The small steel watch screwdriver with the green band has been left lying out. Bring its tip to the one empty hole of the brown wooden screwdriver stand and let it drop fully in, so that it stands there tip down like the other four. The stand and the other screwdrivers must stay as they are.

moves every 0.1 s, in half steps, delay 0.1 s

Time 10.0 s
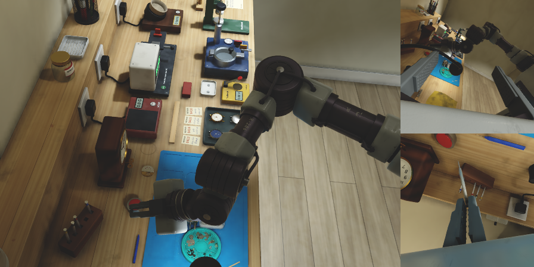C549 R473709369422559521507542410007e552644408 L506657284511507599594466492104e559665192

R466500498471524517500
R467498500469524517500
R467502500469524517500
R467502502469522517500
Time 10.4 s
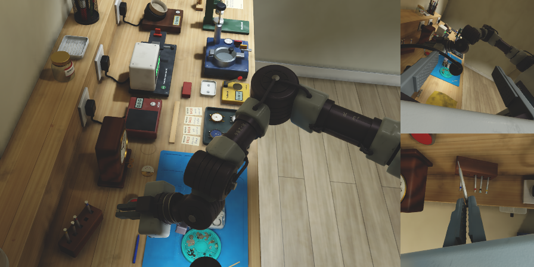C549 R466710369419554523488523403007e551649407 L506657284511507599594466492104e559665192

R467502504469522517500
R472500507473518516500
R479500506480514513500
R491500505488508508500
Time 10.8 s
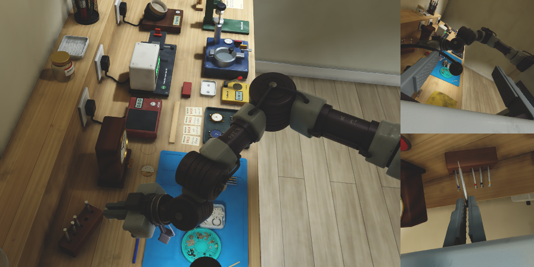C549 R460711370417551524474503403007e552653407 L505657284511507599594466492104e559665192

hold
hold
hold
hold
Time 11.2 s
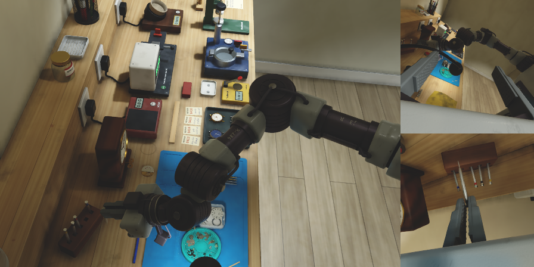C549 R459711370417550524473501404007e552654407 L506657284511507599594466492104e559665192

hold
hold
hold
R482494509
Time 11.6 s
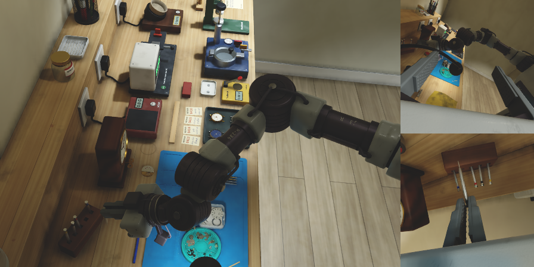C549 R459711370417550524473501404007e552654407 L506657284511507599594466492104e559665192

R461490515e488486486
R442490520498500500500e484482477
R440494520
R454500518
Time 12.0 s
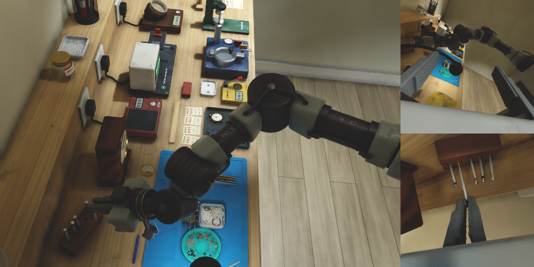C549 R449710374417550524472500404007e550651404 L505657284511507599594466492104e559665192

R478508510
R495516505
R502522502
R502522500
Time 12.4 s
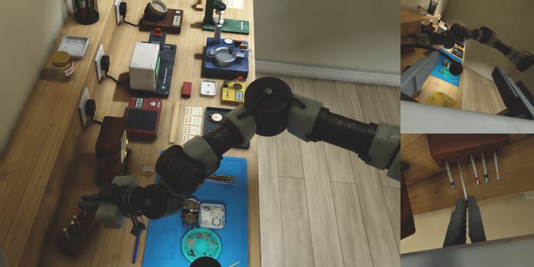C549 R446713375417550524472500404007e549653402 L506657284511507599594466492104e559665192

R502520500
R502512500
R504504501
hold
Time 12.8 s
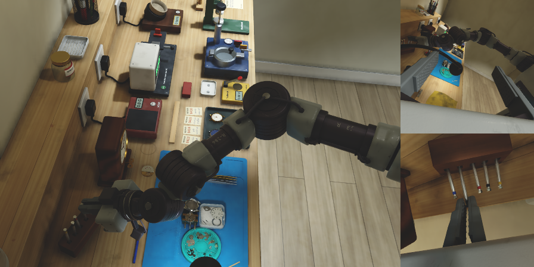C549 R446716375417550524473500404007e549655402 L505657284511507599594466492104e559665192

hold
hold
R502498500500502500510
hold
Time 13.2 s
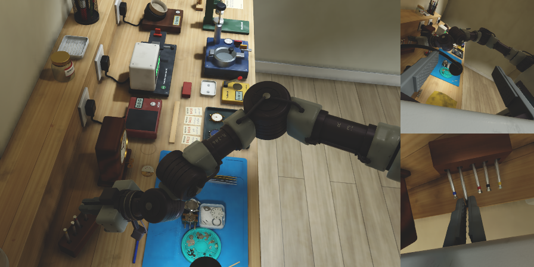C549 R446716375417550524472500404010e549655402 L506657284511507599594466492104e559665192

R502498500500500500500
hold
R510492500
R525482494
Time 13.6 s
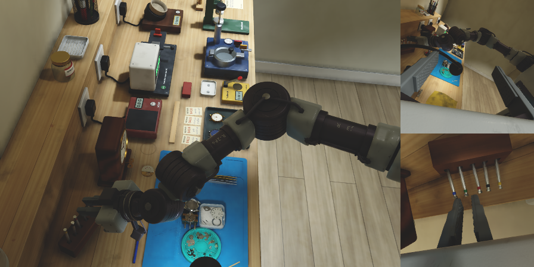C549 R446716375417550524472500404017e549655402 L505657284511507599594466492104e559665192

R547474488500500500540e507486517
R568472483500500500540
R581470480500500500540
R585468476500500500540
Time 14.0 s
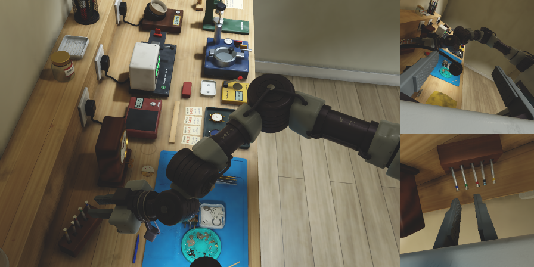C549 R457710372417550524472500404033e552653407 L506657284512507599594466492104e559665192

R575468479500500500540e505504505
R560474484500502500540
R538482490500502500540
R519492495500502498540
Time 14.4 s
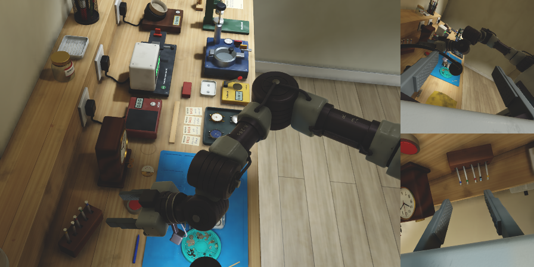C549 R469705368417550524473500404069e553654408 L506657284511507599594466492104e559665192

R508498501500502498535
R504500501
R504498501500500500500
hold
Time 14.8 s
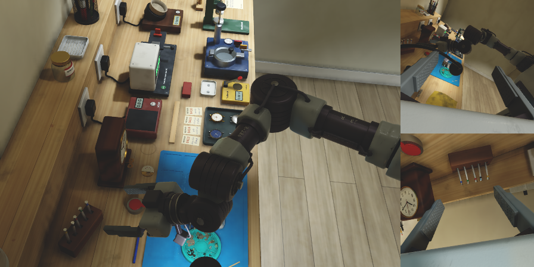C549 R470705368417550524472500404104e552654407 L505657284512507599594466492104e559665192

hold
hold
hold
hold
